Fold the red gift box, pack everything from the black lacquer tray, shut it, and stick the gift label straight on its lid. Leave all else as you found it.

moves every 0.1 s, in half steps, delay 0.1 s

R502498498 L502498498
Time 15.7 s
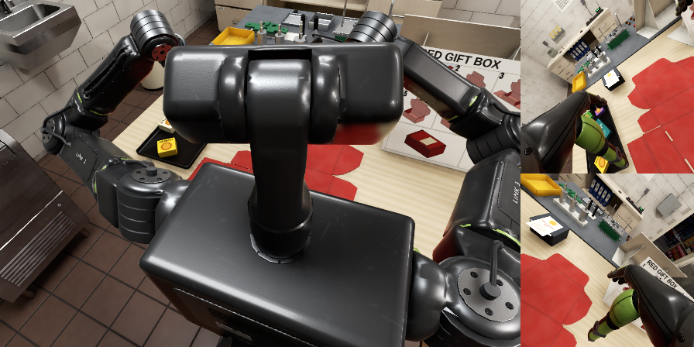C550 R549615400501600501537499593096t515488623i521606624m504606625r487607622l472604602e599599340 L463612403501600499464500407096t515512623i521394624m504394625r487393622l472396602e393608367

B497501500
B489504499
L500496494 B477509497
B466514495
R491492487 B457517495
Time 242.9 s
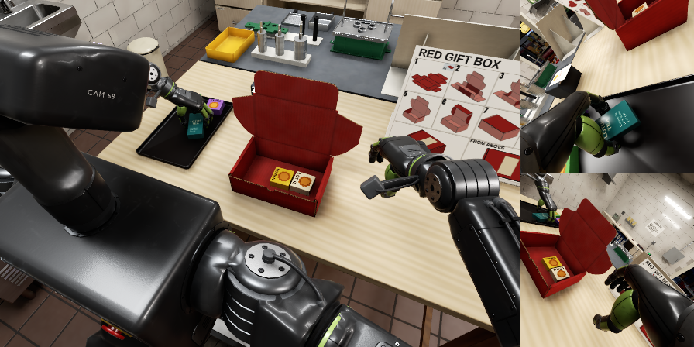C550 R553623345498597526494474596061t515509624i521585625m504585625r487585621l472587609e558588235 L437671446501600500400501494050t515488625i524424625m506421625r490460566l479461560e358613396

L499498498i500503499m500501499
L500456500t501489499i499507499m500505499r500500497l500499498
L500406500t501482497i499511498m500508498l501500497
L506388489500496500500t502481497
L513406470500492500500t502479496i499513498m499510498r500500497l501499497e486456498
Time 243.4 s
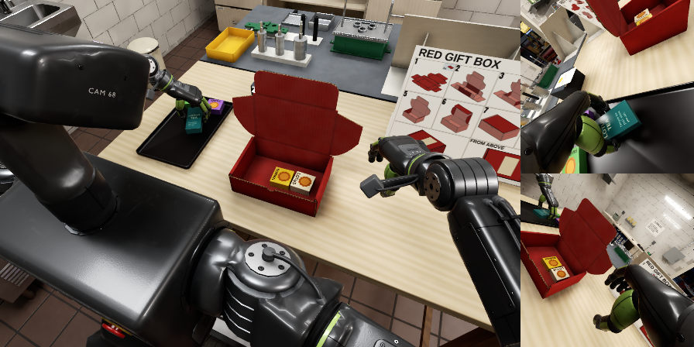C550 R553623346498597526494474596061t515509624i521585625m504585625r487585621l472587609e558588235 L437661446500600500400500494045t515486625i524425625m507425625r490460564l479461558e357610396

L523436445500480500500l501500497e475464489
L533462428499466498500r500500497
L538480414499462498500r500500497l500500498
L542486408499462498500
L543488406497460499500r499499497l500500498
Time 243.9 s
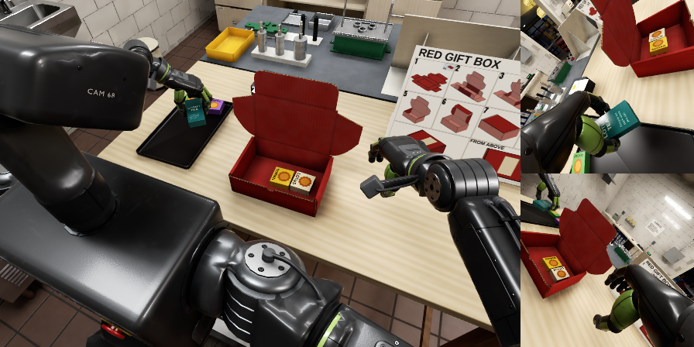C550 R553623346498597526494474596061t515509624i521585625m504585625r487585621l472587609e558588235 L444646431500600501404500472044t515485624i524426625m506426625r491460560l479461554e352602394

L543488407497460499500
L543490407497460499500l500499498
L545490411497460499500
L556492417497462499500r500499499e583492541
L570494426500464500500
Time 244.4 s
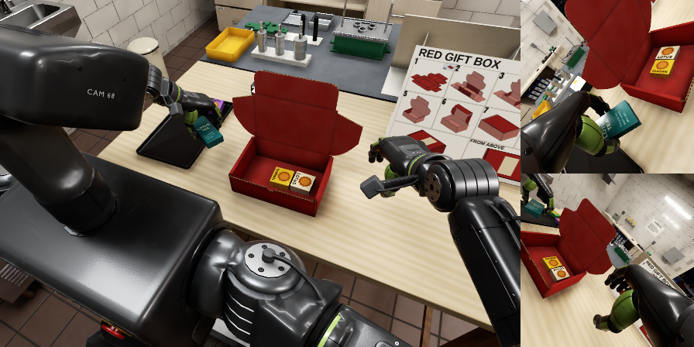C550 R553623346498597526494474596061t515509624i521585625m504585625r487585621l472587609e558588235 L455644407500600500421500439044t515485624i524426625m506426625r490459557l479460552e359601398

L591498439500468500500r500498499l500499499
L609500450498472501500
L623502457498474501500e675494512
Re499498498 L627502459500474500500
L627500461502474499500
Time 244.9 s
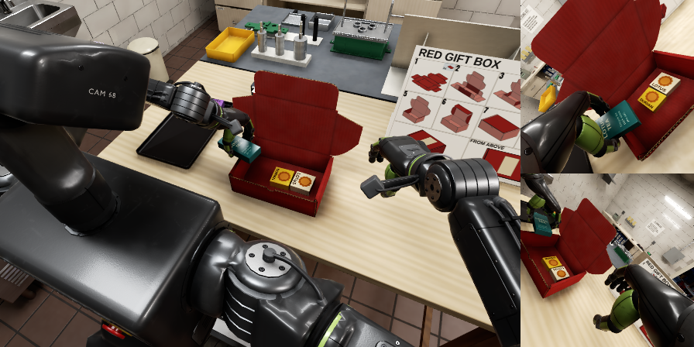C550 R553623346498597526494474596061t515509624i521585625m504585625r487585621l472587609e558588235 L482644391500600500442500418044t515485624i524426625m506426625r490457556l478458551e398600407

L623502461502476499500
L601522467500480500500
L577534476499484498500
L539526489501492497500
L511508495
